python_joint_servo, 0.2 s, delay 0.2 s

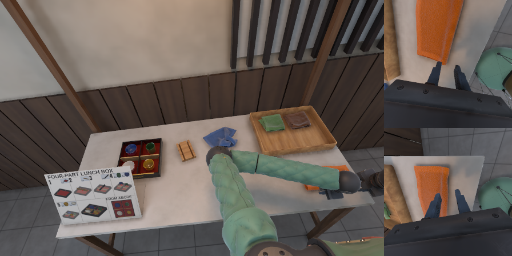R joints -9 71 -25 139 -144 72 -48, 466 -368 878, 33 1 -94, -91 -25 -32, 34. L joints 63 9 -101 118 41 -97 21, 466 -191 883, 33 0 -94, -94 0 -33, 31. Torso joints 798. Base. Camera 46 353 1878, 67 4 -74, -6 -99 -10
right.servo_j([-0.148, 1.239, -0.436, 2.425, -2.516, 1.262, -0.829])
right.gripper.move(0.034)
left.servo_j([1.099, 0.153, -1.754, 2.067, 0.719, -1.699, 0.365])
left.gripper.move(0.031)
torso.move(0.798)
base.move(0.000, 0.000, 0.000)

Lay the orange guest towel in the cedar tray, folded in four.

right.servo_j([-0.002, 1.205, -0.523, 2.394, -2.399, 1.320, -1.136])
right.gripper.move(0.038)
left.servo_j([1.110, 0.211, -1.707, 2.076, 0.805, -1.670, 0.312])
left.gripper.move(0.036)
